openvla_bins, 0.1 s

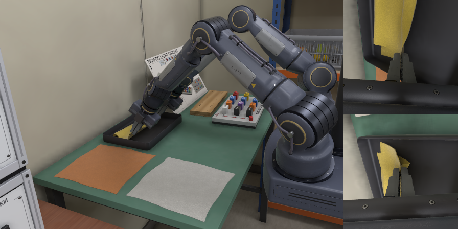R -58 -5 1385, -48 69 54, 76 64 -13, 2. L -148 64 1223, -48 69 54, 76 64 -14, 2. Base. Camera 550, -4 -93 -37

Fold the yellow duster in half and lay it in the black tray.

132 131 127 128 128 128 4 132 131 127 128 128 128 3 128 128 128
